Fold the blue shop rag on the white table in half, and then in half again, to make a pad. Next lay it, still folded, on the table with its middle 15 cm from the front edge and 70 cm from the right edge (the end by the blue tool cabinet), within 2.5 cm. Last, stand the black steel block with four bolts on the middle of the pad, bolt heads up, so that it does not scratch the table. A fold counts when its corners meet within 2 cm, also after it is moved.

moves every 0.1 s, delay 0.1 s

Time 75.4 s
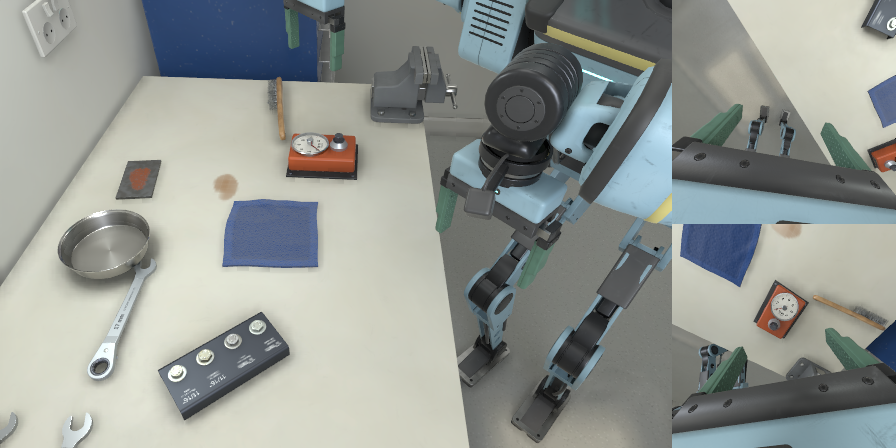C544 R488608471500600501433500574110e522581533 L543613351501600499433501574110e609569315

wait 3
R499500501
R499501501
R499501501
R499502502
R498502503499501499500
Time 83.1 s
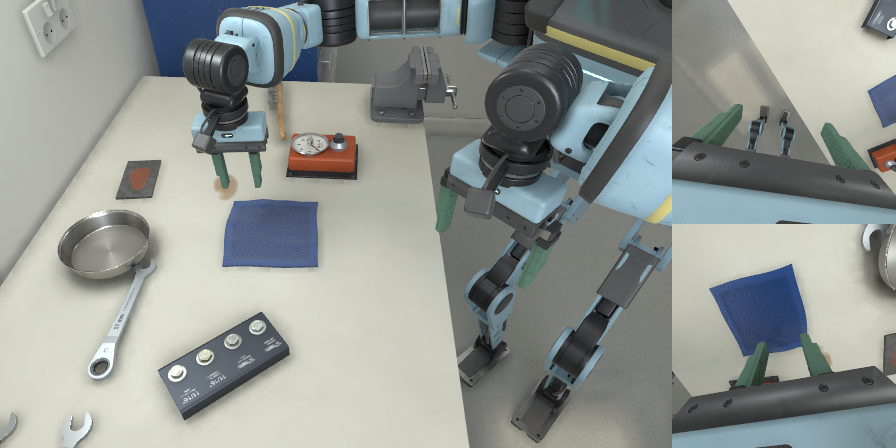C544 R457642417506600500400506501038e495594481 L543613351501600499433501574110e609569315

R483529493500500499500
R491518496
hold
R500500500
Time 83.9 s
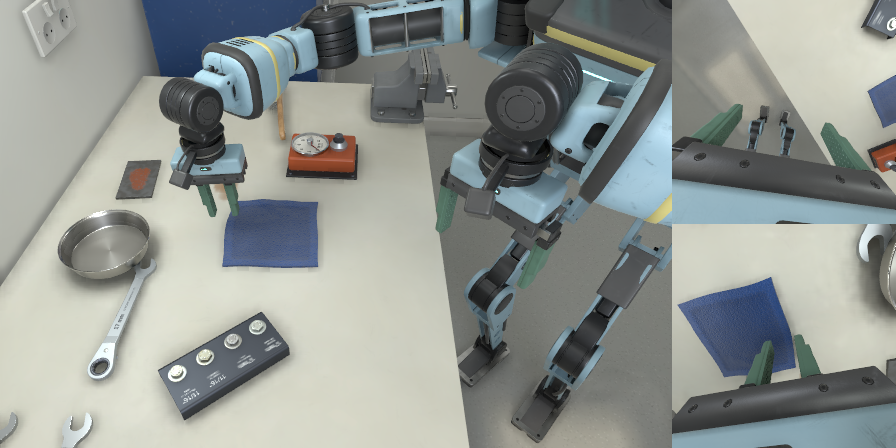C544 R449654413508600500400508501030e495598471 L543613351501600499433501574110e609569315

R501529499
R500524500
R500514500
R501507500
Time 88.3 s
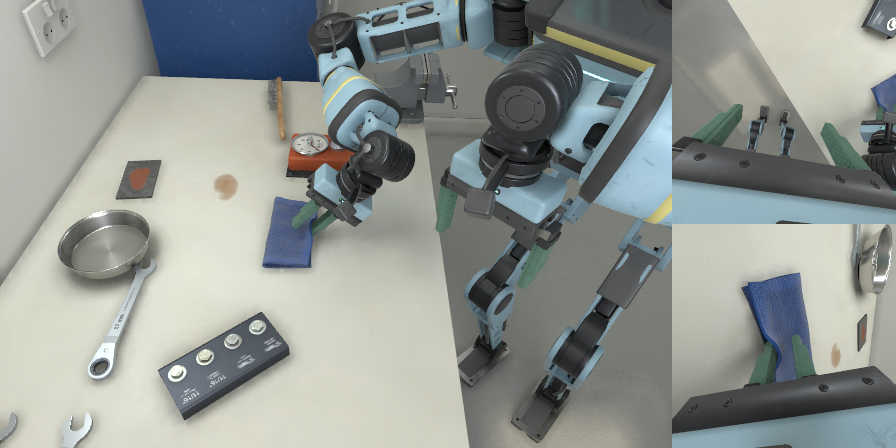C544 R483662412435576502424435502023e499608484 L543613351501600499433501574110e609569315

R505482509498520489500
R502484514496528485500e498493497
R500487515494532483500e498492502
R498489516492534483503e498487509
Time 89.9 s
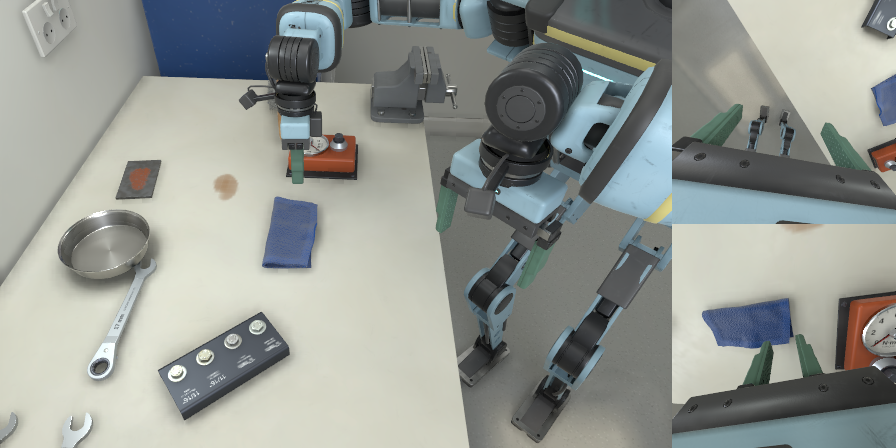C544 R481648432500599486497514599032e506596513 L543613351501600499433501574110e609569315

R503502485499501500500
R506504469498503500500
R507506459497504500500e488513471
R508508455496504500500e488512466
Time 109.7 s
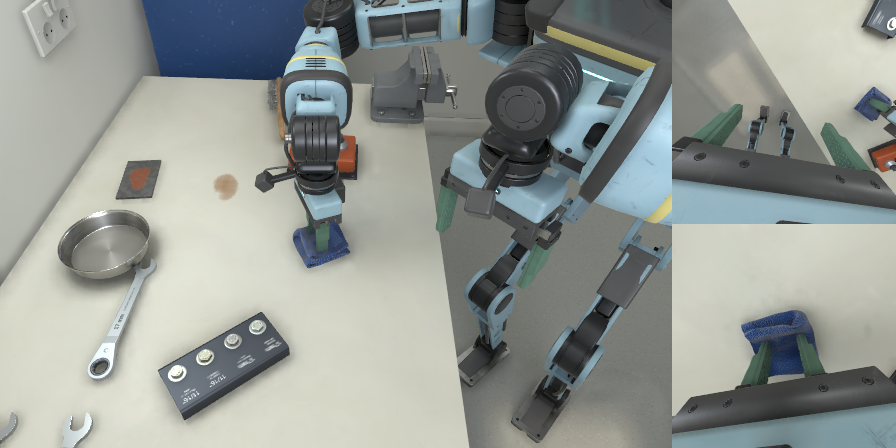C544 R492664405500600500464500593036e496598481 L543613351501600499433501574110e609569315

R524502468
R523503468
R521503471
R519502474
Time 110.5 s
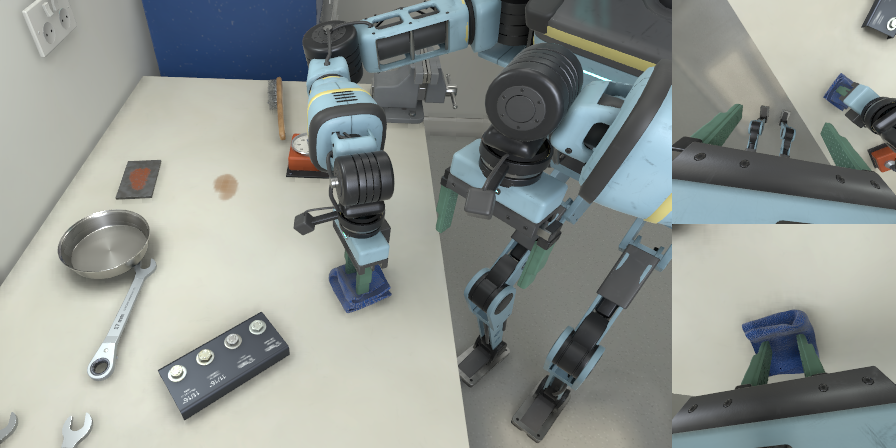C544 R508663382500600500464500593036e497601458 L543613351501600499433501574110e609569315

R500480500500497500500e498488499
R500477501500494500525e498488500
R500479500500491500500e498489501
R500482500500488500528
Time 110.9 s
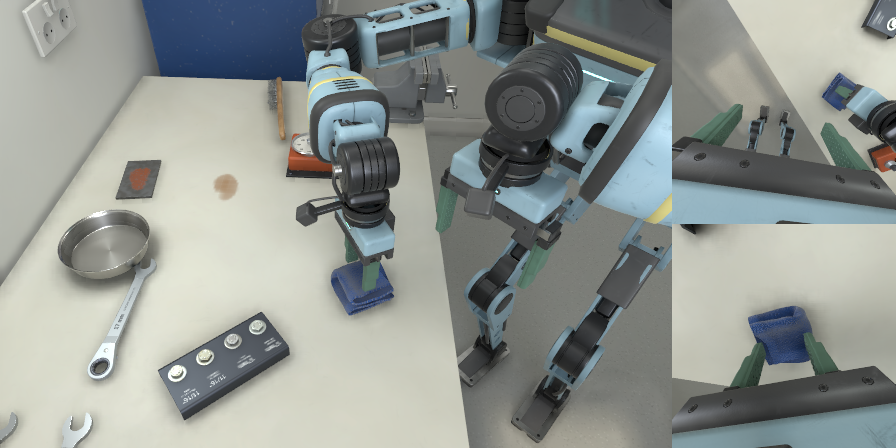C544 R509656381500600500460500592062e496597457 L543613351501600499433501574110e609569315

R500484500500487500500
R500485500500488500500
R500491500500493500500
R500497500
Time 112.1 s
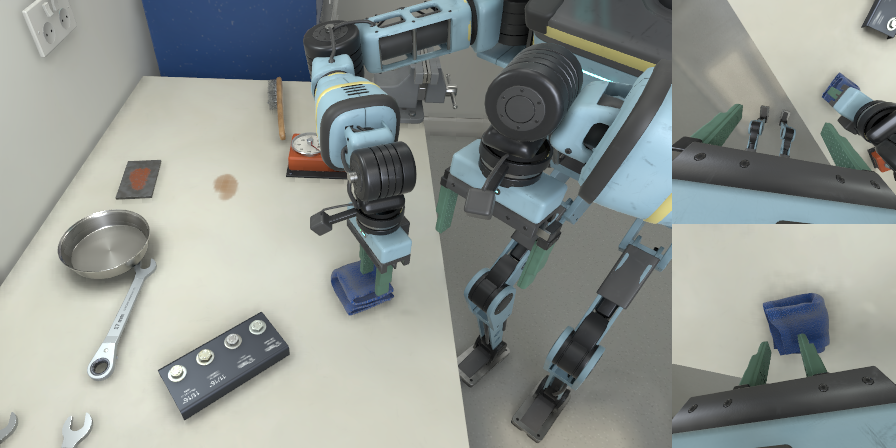C544 R515658377502600498459502591038e497599453 L543613351501600499433501574110e609569315

R501515501
R498505505500500500490
R497501508500500500490
R497501509500500500492
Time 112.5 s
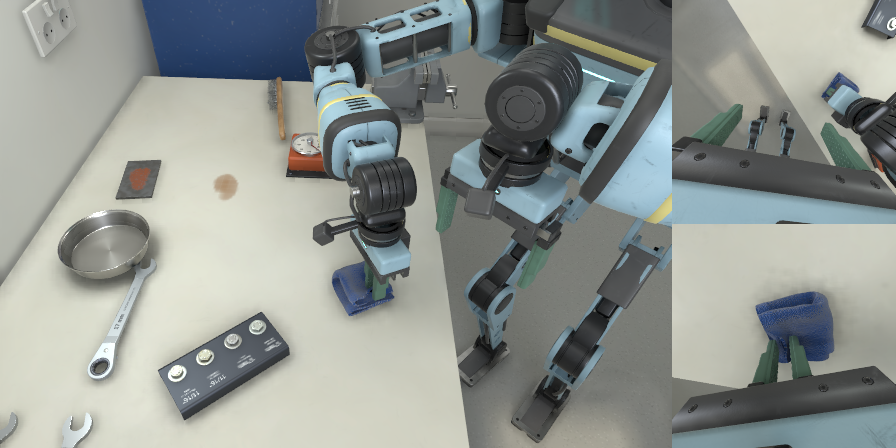C544 R515663378501600498461503592016e498601453 L543613351501600499433501574110e609569315

R497501508500500500492
R497501506500500500492
R498501503500500500495
hold
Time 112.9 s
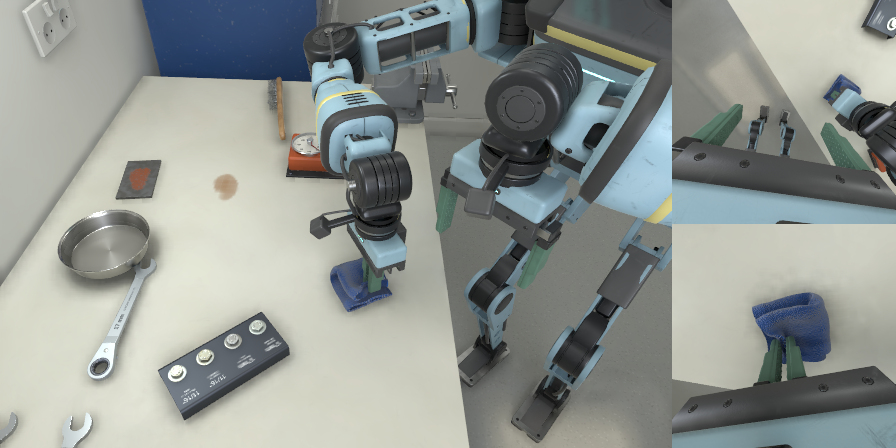C544 R514663380501600497462503592005e497601457 L543613351501600499433501574110e609569315

hold
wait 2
R500494501502499500500 L503500498
R500487501503499501500 L506500495
R500481501504499502500 L512500490
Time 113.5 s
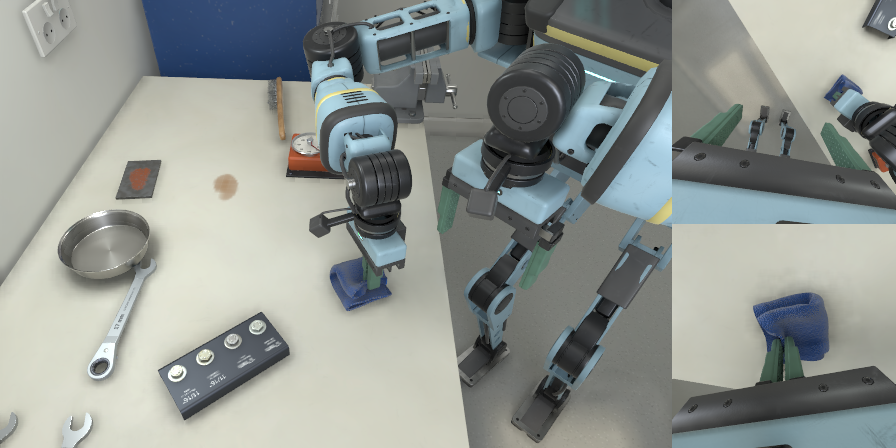C544 R514661381501600499461501592005e497601457 L544613351501600499433501574110e610569314

R501479501506500503500 L517500486
R501481498510500504500 L521500484
R502487495514500505500 L524500482
R503499493516500507500e511491461 L525500480
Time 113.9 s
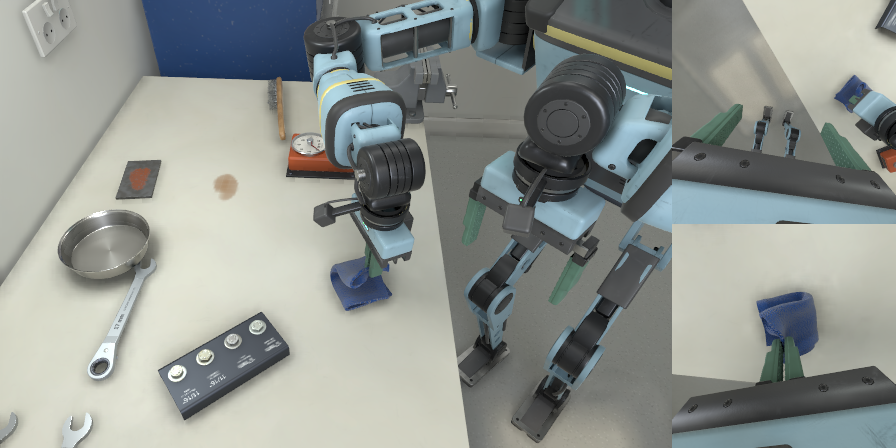C544 R514653380496599511461489591005e498596451 L551613345501600499433501574110e616569309

R503510493517500507500e515497458 L525500480
R503515494516500507500e516497462 L522500483
R503517495513500506500e515495469 L518500486
R501513497509500504500 L513500490
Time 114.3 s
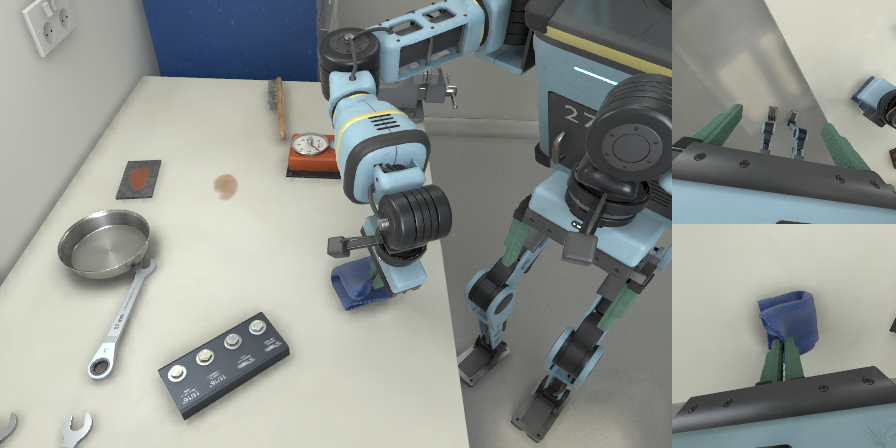C544 R515658377486593534464463586005e503594434 L562614337501600500433501574110e628571303

R500510499505500502500 L508500493
R500506500502499501500 L504500497
hold
hold
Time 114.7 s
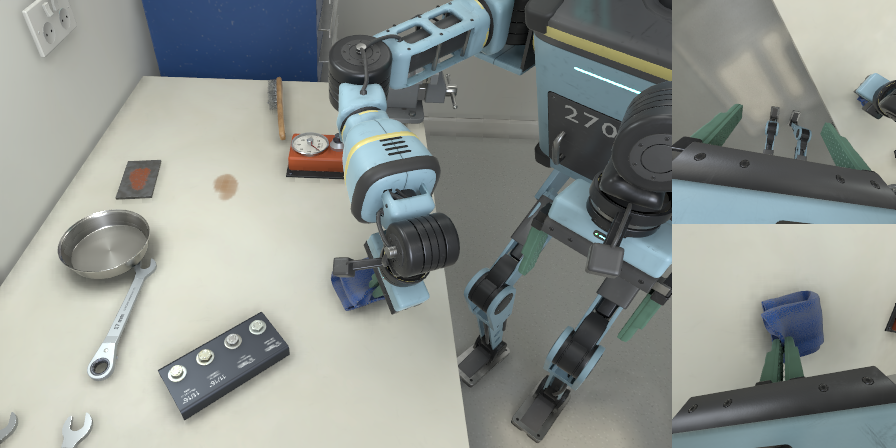C544 R515661377483590540464457583005e507594428 L565613334501600500433501574110e632571301

hold
R500500500500501500515
hold
R500500500501500500500
R500500500
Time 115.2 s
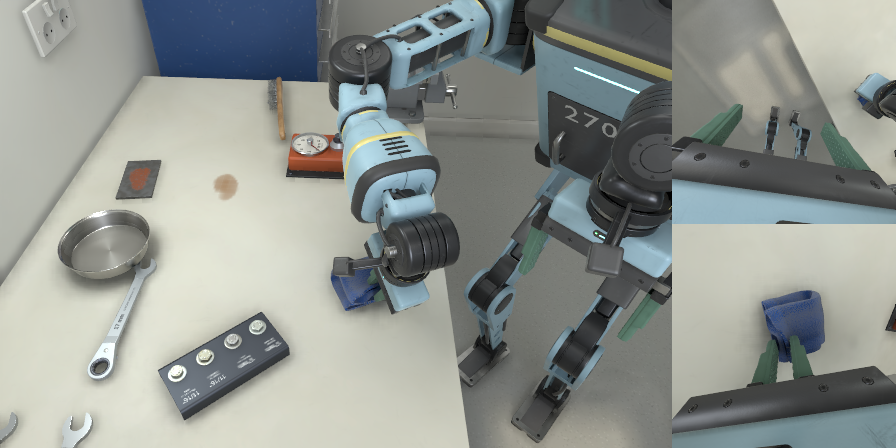C544 R515661377483590540465457583020e507594428 L565613334501600500433501574110e632571301

R500498500500500500511
R500490499498499500500e498488500
R499481497496499498521e495478505
R496477499490497495500e487479521
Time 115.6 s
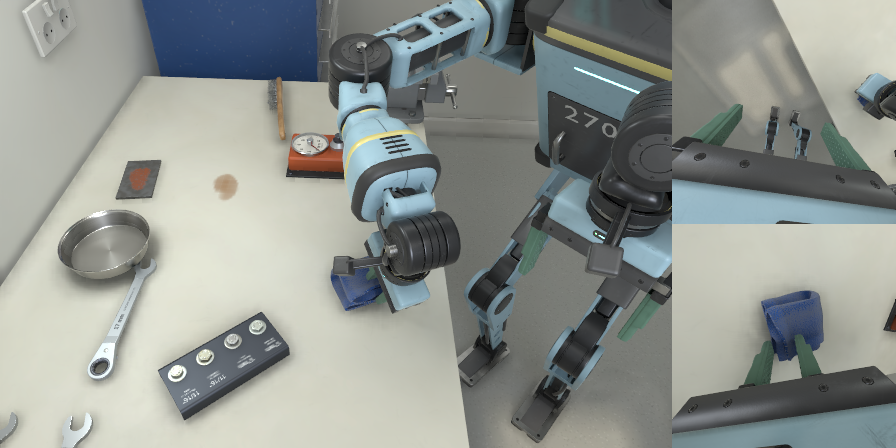C544 R515659377483590539464457583031e507592428 L565613334501600500433501574110e632571301

R493477504484495493526e480485538
R489482508481494491500e479492546
R488488509481494490514
R490493508484495492500
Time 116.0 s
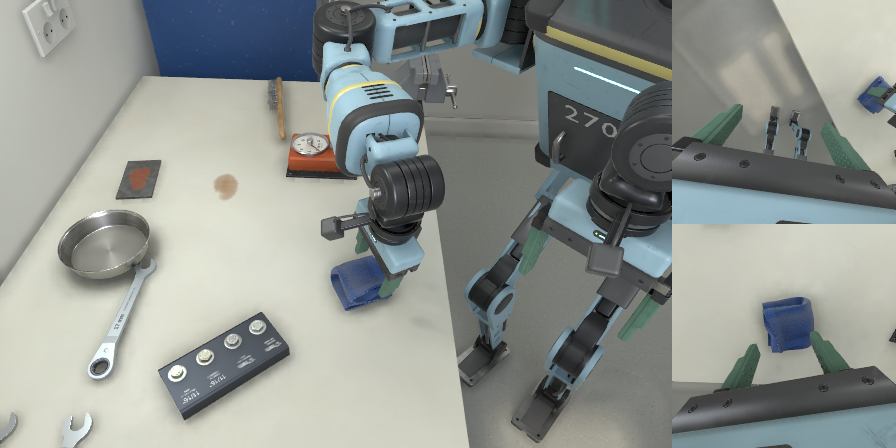C544 R512650378490598519455479587071e499585442 L565613334501600500433501574110e632571301

R493496506489497494500
R496499503494498496500
hold
hold
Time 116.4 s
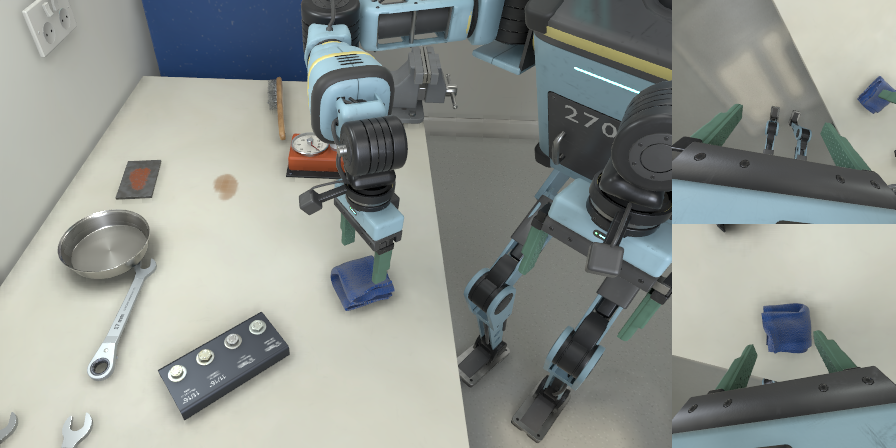C544 R509648380500600500449500586080e496587456 L565613334501600500433501574110e632571301

hold
R507507497500505500480
R513516494499510500462
R515523492499511499500
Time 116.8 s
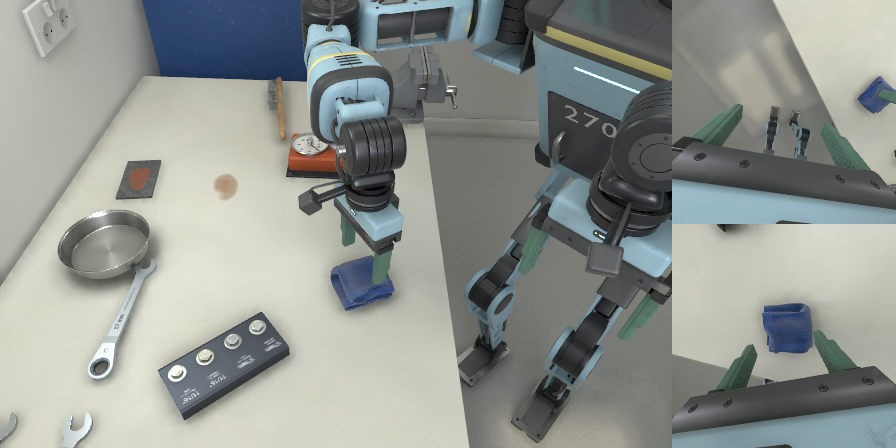C544 R510649380500600500452500588080e496588455 L565613334501600500433501574110e632571301

R514526493499510499460
R509526496499507500500
R505523498499504500460
R501513501499502500473e500503501
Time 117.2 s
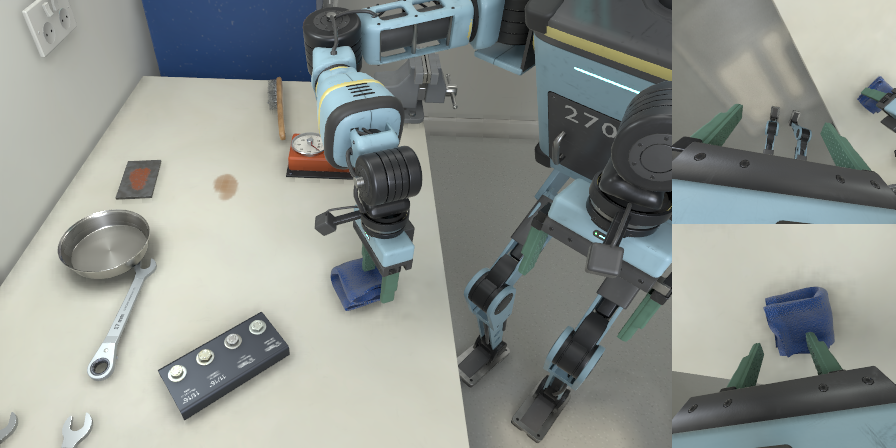C544 R516660377501600499465501594053e497594452 L565613334501600500433501574110e632571301

R499504504500500500475
R498501506
R498501506500500500493
R498501506500500500493
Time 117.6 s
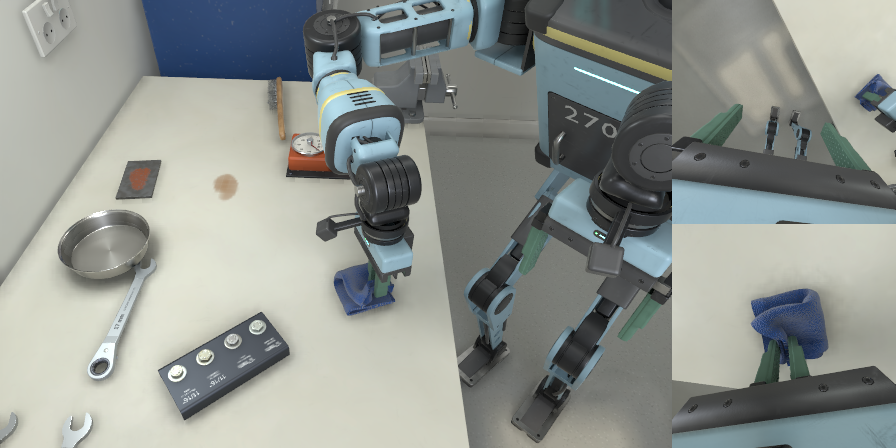C544 R516663379501600498466502594013e497594453 L565613334501600500433501574110e632571301

R498501504
R499501503
hold
hold
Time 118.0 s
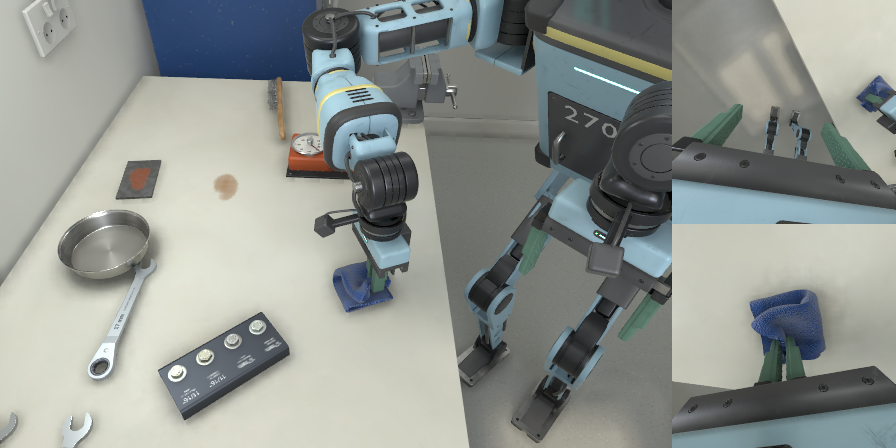C544 R515663380500600498466502594007e496594455 L565613334501600500433501574110e632571301

hold
R500494500501500500500
R499487500502500500500
R499482500503500501500
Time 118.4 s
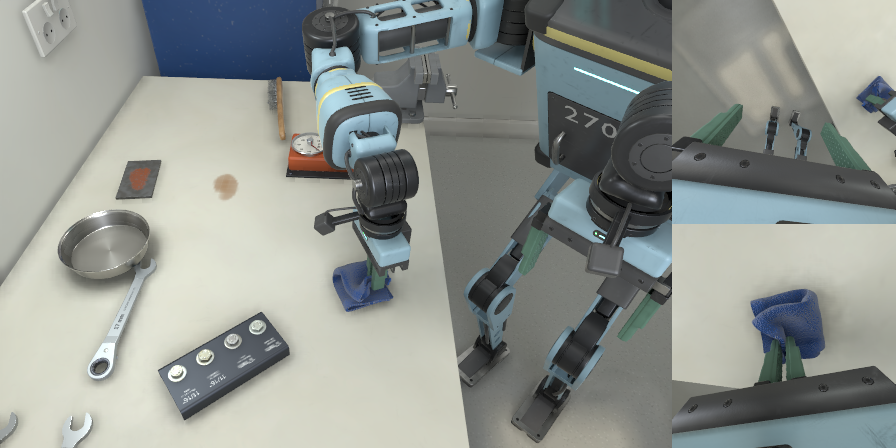C544 R515661380501600499466501594007e496594455 L565613334501600500433501574110e632571301

R499480500504500502500
R499482498505500502500
R499487496506500502500
R500499494505499502500
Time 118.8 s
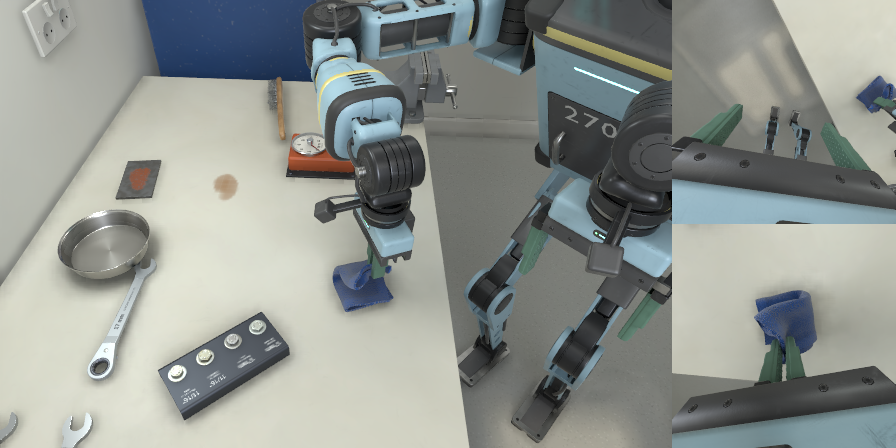C544 R515654380498600505466494594007e497590452 L565613334501600500433501574110e632571301

R500511494503500501500
R501518495
R501519497499500500500
R500517499498500499500e500506502
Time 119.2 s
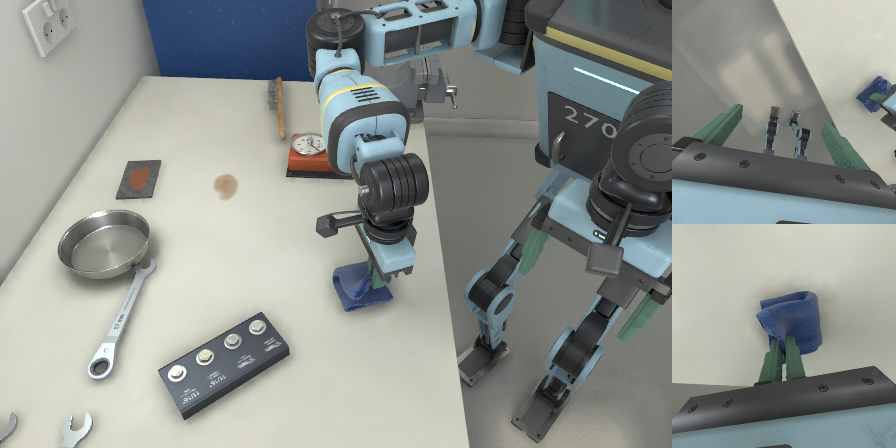C544 R515658378497600509466491594007e498591447 L565613334501600500433501574110e632571301

R499513500498500499500
R500507500
hold
R500501500
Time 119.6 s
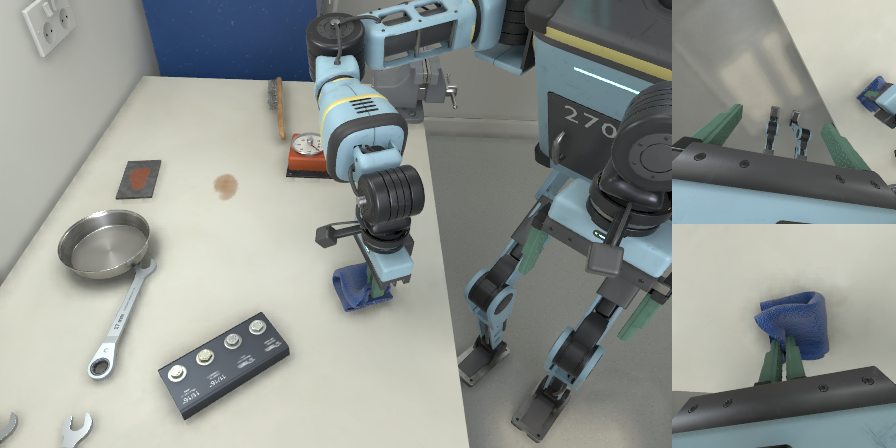C544 R515663377498600507466493594007e498594447 L565613334501600500433501574110e632571301

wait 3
R501501499500500500509
R502501497499500500520
R502501495
R502499495498500499504
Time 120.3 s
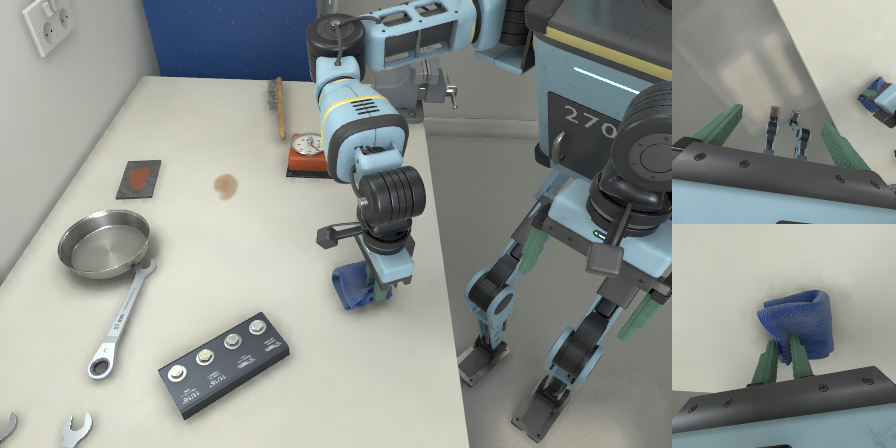C544 R515663377498600506466493594026e498594447 L565613334501600500433501574110e632571301

R502494495
R500489497498499499515
R497483501497498500500
R493479506498496500523
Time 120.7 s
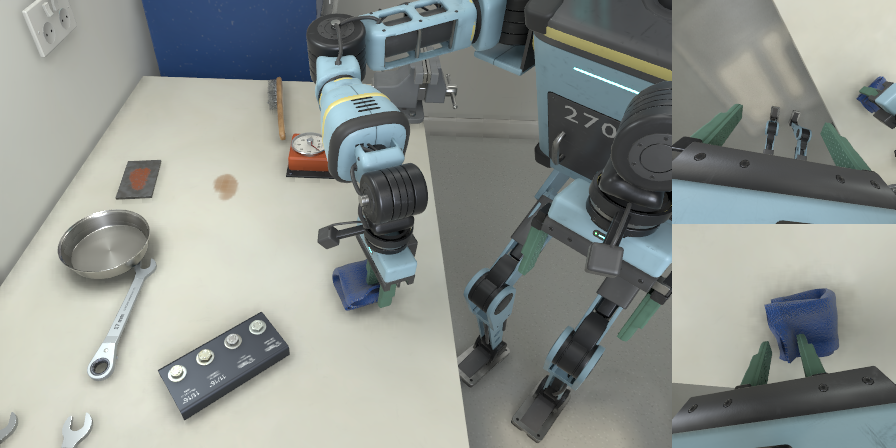C544 R516661375499600504465496594043e498593447 L565613334501600500433501574110e632571301

R490477509498493499500
R488479510498491499521
R489484511499490499500
R492489509500491500500
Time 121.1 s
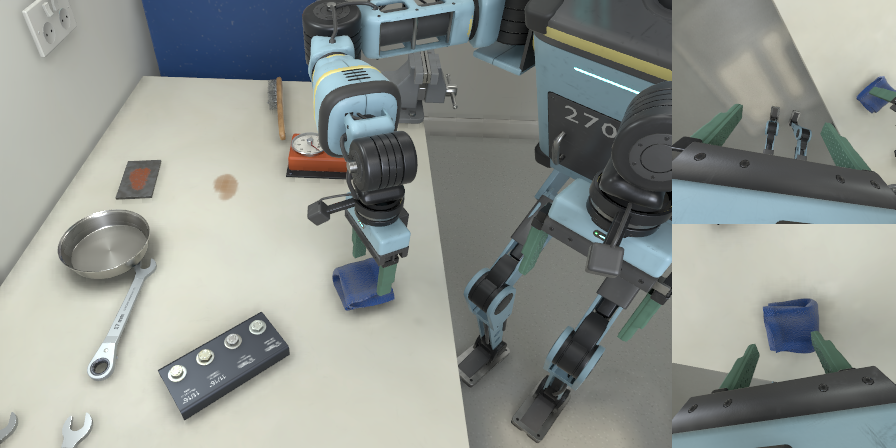C544 R512651378499600500457500590080e496589453 L565613334501600500433501574110e632571301

R495494505500495500500e499494505
Re500496501
hold
hold
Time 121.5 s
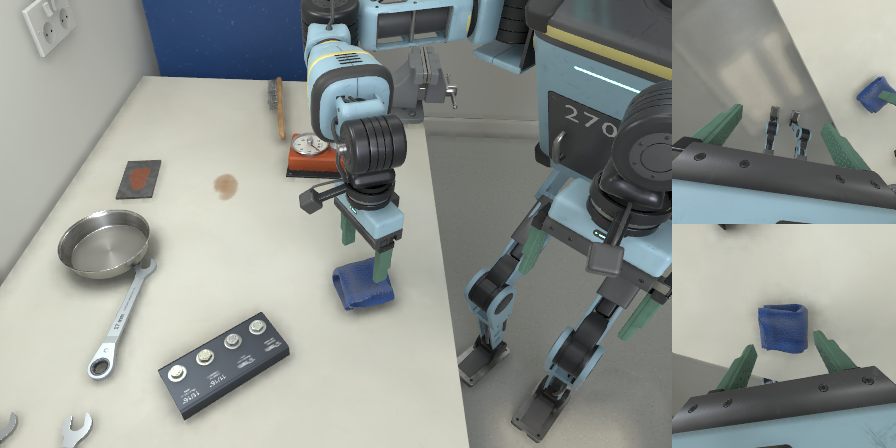C544 R510648381500600500449500586080e496587456 L565613334501600500433501574110e632571301

R488499492498499503507
R476497483496498506515
R467497476495498507500
R462498472495498509508e503496485
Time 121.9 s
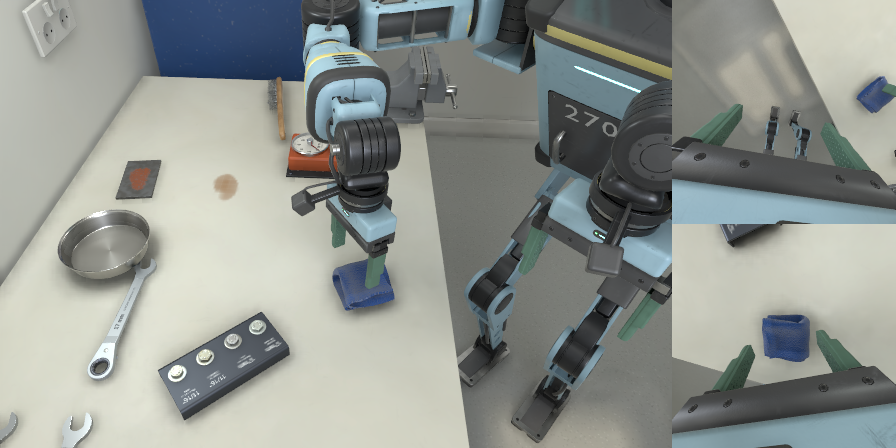C544 R504648377496600497448500585093e496587455 L565613334501600500433501574110e632571301

R459499471494498510500e504497483
R458499470493498510504e504500484
R457501471493498510500e505502483
R458504471494497511500e506505482
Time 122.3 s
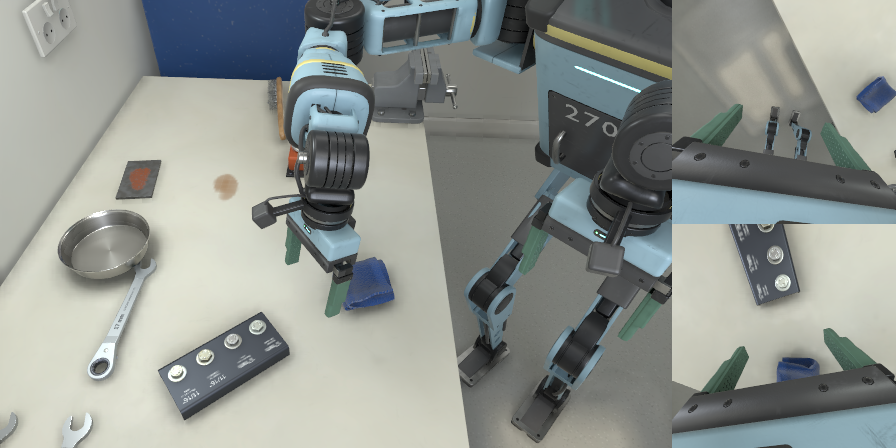C544 R487647365483598488445501584105e497586448 L565613334501600499433501574110e632571301

R459503471493497510500e507505481
R462506473494498509500e508508480
R468504477494498508500e507506483
R477506484496499506500
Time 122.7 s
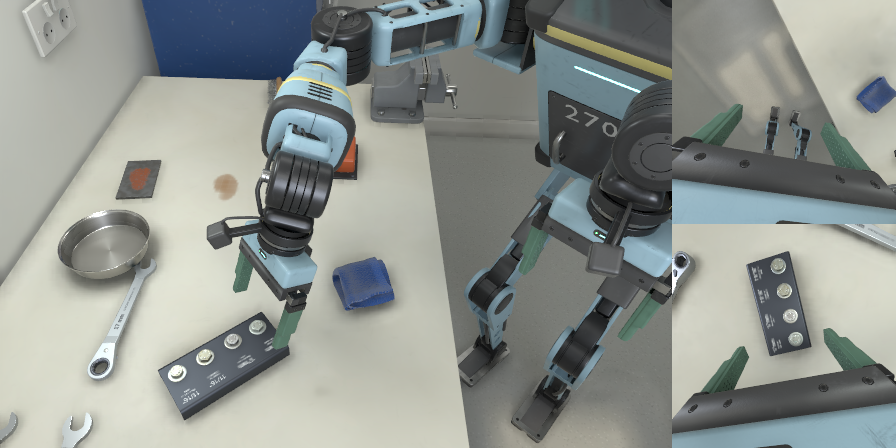C544 R469649352470593478442500582105e501589439 L565613334501600499433501574110e632571301

R487501491497500504500
hold
hold
hold
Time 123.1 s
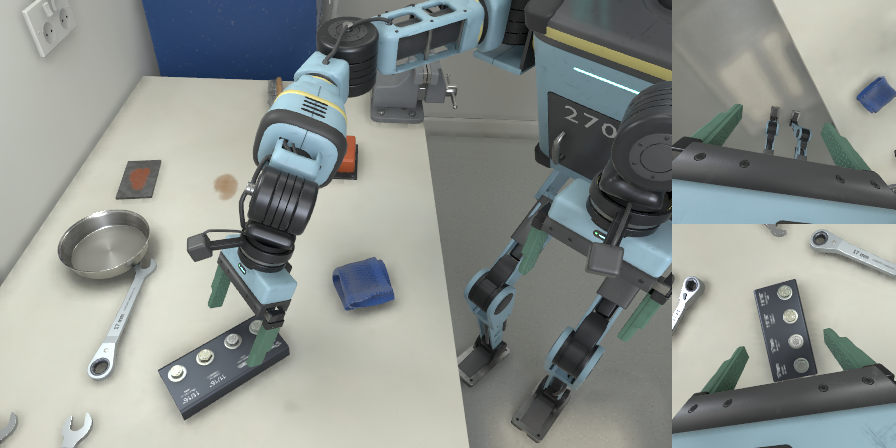C544 R463650348465590474441500581105e502590436 L565613334501600500433501574110e632571301

R496508498503499496500
R492515496506499492500
R492520494505499492500
R493521495504499495500
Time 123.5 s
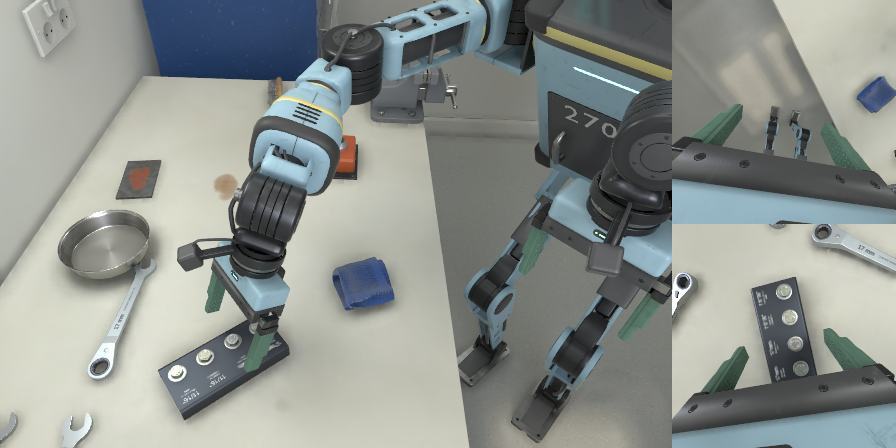C544 R461653347470593478441500580105e505592430 L565613334501600500433501574110e632571301

R494521496503500497500 L500500500
R495516497502500498500
R496513497
R497510499e527504473
